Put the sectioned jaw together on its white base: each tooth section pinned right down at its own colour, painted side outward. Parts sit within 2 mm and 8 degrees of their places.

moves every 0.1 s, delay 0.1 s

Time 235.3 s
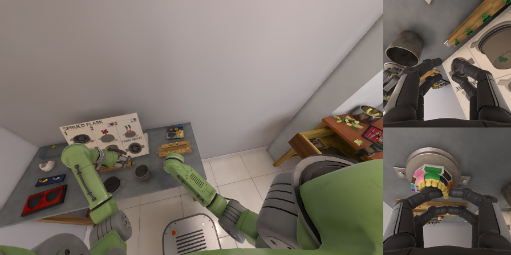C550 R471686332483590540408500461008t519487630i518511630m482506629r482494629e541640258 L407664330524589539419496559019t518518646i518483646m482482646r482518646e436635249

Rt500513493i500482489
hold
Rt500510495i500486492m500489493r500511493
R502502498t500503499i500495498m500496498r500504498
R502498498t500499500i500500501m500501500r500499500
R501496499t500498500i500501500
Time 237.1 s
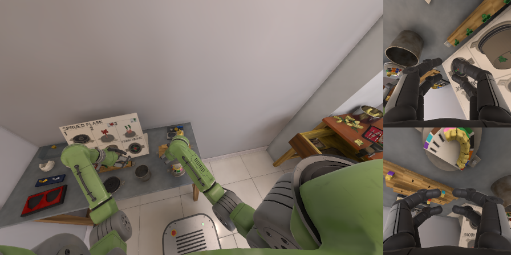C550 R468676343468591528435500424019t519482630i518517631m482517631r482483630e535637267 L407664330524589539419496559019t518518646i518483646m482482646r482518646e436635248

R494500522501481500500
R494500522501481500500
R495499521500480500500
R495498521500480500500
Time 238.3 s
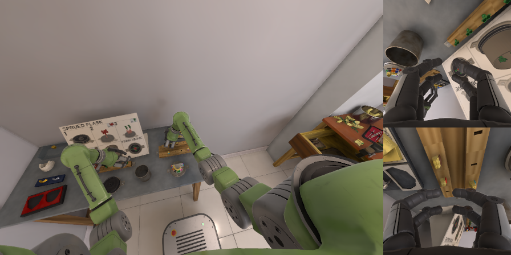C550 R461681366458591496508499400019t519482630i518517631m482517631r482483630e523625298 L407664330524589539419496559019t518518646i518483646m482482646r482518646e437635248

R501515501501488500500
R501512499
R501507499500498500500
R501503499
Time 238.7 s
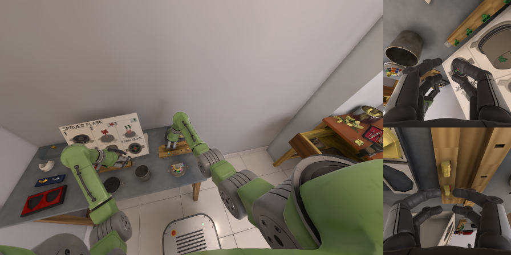C550 R460687366459591490522500403019t519482630i518517631m482517631r482483630e521622303 L407664329524589539419496559019t518518646i518483646m482482646r482518646e437635248

hold
hold
hold
Rt500503500i500497499m500497500r500503500
Rt500505500i500494499m500495500r500505500
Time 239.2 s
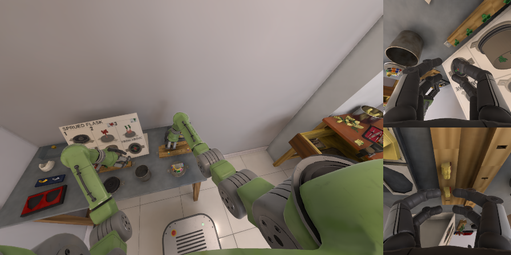C550 R460687366459591490522500403018t519483630i518517631m482517631r482483630e521622304 L407664329524589539419496559019t518518646i518483646m482482646r482518646e436635248

Ri500495500
Rt500504500i500495500m500495500r500505500
Rt500503500i500495500m500495500r500505500
Rt500503500i500500499m500495500r500505500
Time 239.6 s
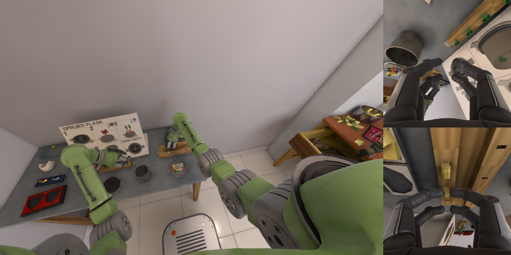C550 R460687366459591490522500403008t519488631i518512631m482512631r482488631e521622304 L407664330524589539419496559019t518518646i518483646m482482646r482518646e436635248

Rt500498500i500500499m500495500r500505500
Rm500495500r500505500
Rt500501499i500497499m500499499r500501499
Rt500505498i500494498m500497497r500503497
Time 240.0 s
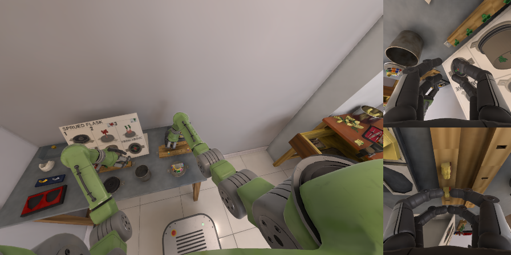C550 R460687366459591490522500403010t519487631i518512630m482507631r482493631e521622304 L407664330524589539419496559019t518518646i518483646m482482646r482518646e436635248

Rm500497497
Rr500503498
Ri500494497
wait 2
R501497499
R501494499
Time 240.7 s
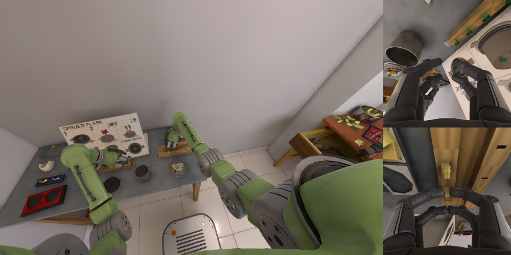C550 R460687366459591490522500403008t519488630i518512631m482506629r482494629e521622304 L407664330524589539419496559019t518518646i518483646m482482646r482518646e436635248

R501489499
R501485499
R501481497500504500500
R502480494500509500500
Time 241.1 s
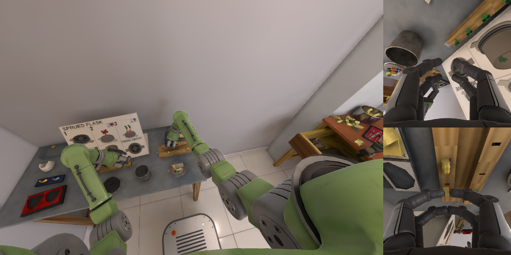C550 R460684366459591491522500402007t519488631i518512631m482506629r482494629e521622303 L407664329524589539419496559019t518518646i518483646m482482646r482518646e437635248

R504480490500514500500
R505483486500517500500
R506487483500519500500
R506491482500520500500
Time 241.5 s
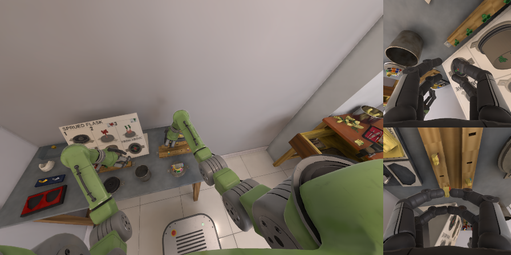C550 R462675362458591500501500400007t519488631i518512631m482506629r482494629e525627293 L407664329524589539419496559019t518518646i518483646m482482646r482518646e436635248

R507495481500520500500
R506498481500519501500
R506499481499519501500
R507500482499519500500
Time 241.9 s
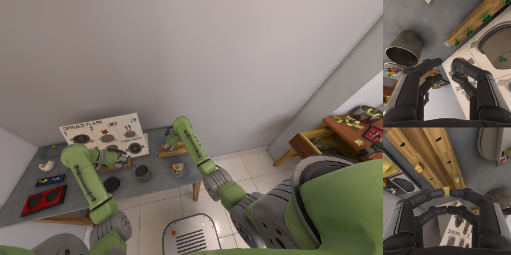C550 R464674356459591510476501403007t519488631i518512631m482506629r482494629e528631284 L407664330524589539419496559019t518518646i518483646m482482646r482518646e436635248

R507500481500519500500
R507500481500519500500
R506499481500519500500
R506500481500520500500
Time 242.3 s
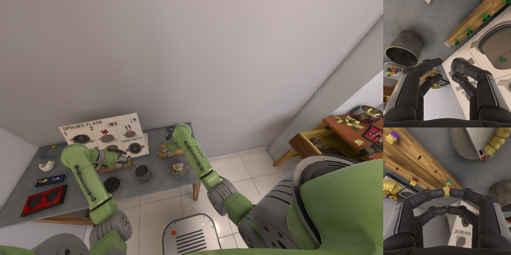C550 R466674349463591521451500413007t519488631i518512631m482506629r482494629e532634274 L407664330524589539419496559019t518518646i518483646m482482646r482518646e436635248

R506500481500520500500
R506500482500519500500
R506499482500519500500
R506500482500519500500e506504487
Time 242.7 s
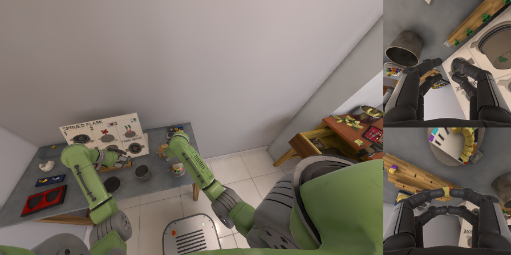C550 R469674342470591530429500430007t519488631i518512631m482506629r482494629e536636266 L407664330524589539419496559019t518518646i518483646m482482646r482518646e436635248

R505501483500520500500e505504489
R504504485500520500500e503502492
R503507489500519500500e501500495
R502509493500519500500e499500498
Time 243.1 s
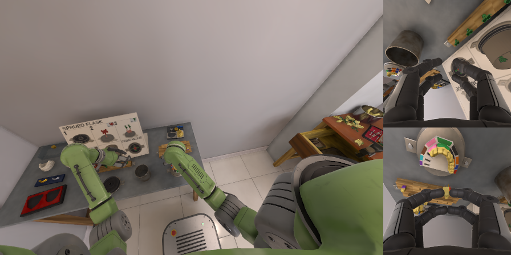C550 R471674336480591537412500452007t519488631i518512631m482506629r482494629e538637261 L407664330524589539419496559019t518518646i518483646m482482646r482518646e436635249

R501511496499516500500e497501500
R501511498499512500500
R501509499500507500500
R501506499
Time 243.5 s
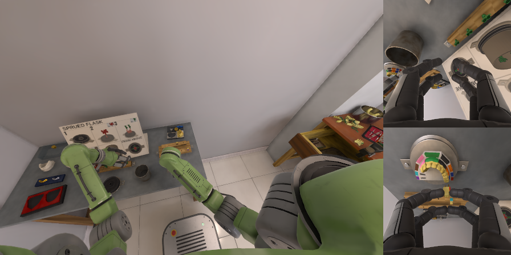C550 R472678334489591540404500473007t519488631i518512631m482506629r482494629e537637261 L407664330524589539419496559019t518518646i518483646m482482646r482518646e436635249

R501503499
hold
hold
hold
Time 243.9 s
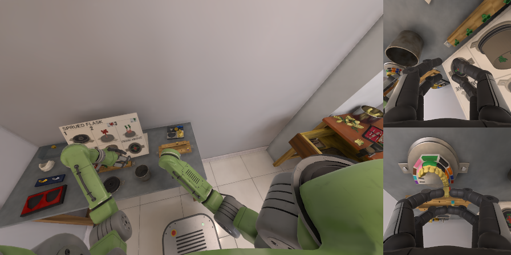C550 R472680334490591541403500476007t519488631i518512631m482506629r482494629e537637261 L407664330524589539419496559019t518518646i518483646m482482646r482518646e436635249

R501500498500500501500
hold
R502501498
R501502498
R501504499
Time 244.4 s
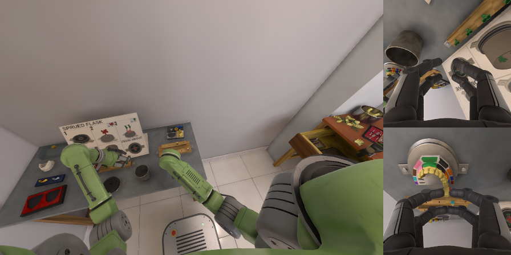C550 R472681334489591541403500476007t519488631i518512631m482506629r482494629e538637260 L407664330524589539419496559019t518518646i518483646m482482646r482518646e436635249

R501504499
R501505499
R501505499
hold
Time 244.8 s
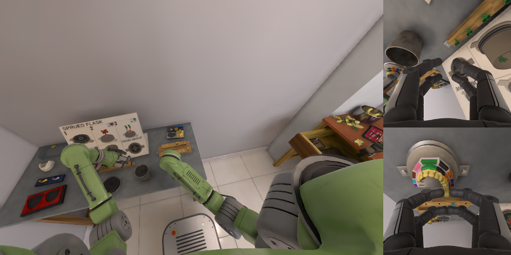C550 R472683334489591541403500476007t519488631i518512631m482506629r482494629e538638260 L407664330524589539419496559019t518518646i518483646m482482646r482518646e436635249

hold
R501501499
hold
Ri500492495m500496498r500504498
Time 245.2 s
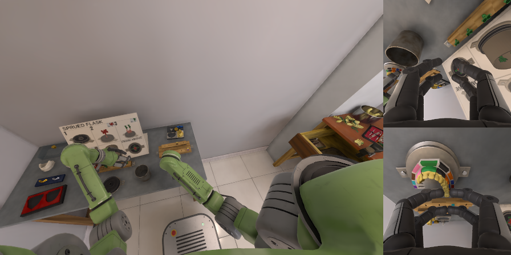C550 R472683334489591541403499476007t519488630i518512631m482506629r482494629e538638260 L407664330524589539419496559019t518518646i518483646m482482646r482518646e436635249

R501503499t500507497i500487492m500491495r500509495
R501506499t500511494i500482488m500486491r500514491
R501508499
R500508499m500486491
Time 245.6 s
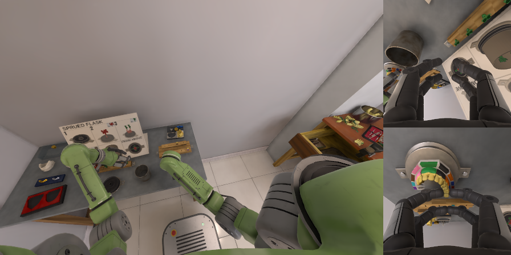C550 R472684334489591541403499476007t519488631i518511630m482506629r482494629e538638260 L407664330524589539419496559019t518518646i518483646m482482646r482518646e436635249

R501509499
R501509499i500482489
R501509498
Rt500513493i500483491
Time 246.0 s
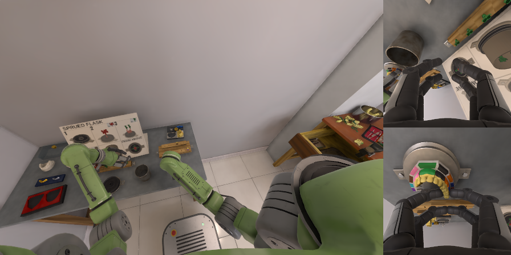C550 R471685334489591541403499476008t519488630i518511629m482506629r482494629e537638261 L407664330524589539419496559019t518518646i518483646m482482646r482518646e436635249

hold
R502509498
R502508498t500510495i500487494m500489494r500511494
R502504498t500503498i500495498m500496498r500504498
R502500498t500499500i500500501m500501500r500499500
R502497498t500498500i500501500
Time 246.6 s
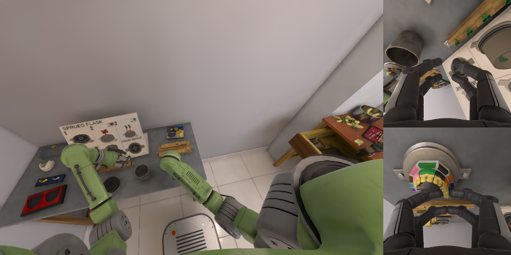C550 R472685334489591540403499476008t519487630i518511629m482506630r482494629e538638260 L407664330524589539419496559019t518518646i518483646m482482646r482518646e436635249

R501495498t500497500i500502500m500502500r500498500
R501493499t500497500i500503500m500502500r500498500
R502490500501499500500t500495500i500506500m500509500r500491500
R507487504500496500500t500498500i500504500
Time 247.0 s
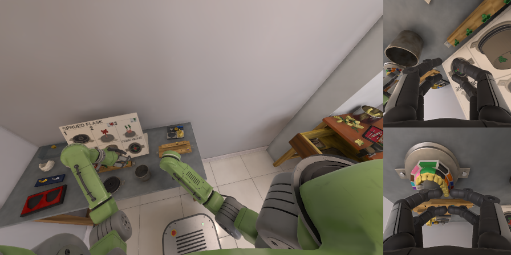C550 R472683334489591541403500476012t519485630i518513630m482508630r482492630e538638260 L407664330524589539419496559019t518518646i518483646m482482646r482518646e436635248

R512486509500493500500i500503501m500507501r500493501
R521486518501490500500m500504501
R530489524501487500500r500498501
R539493529501486500500
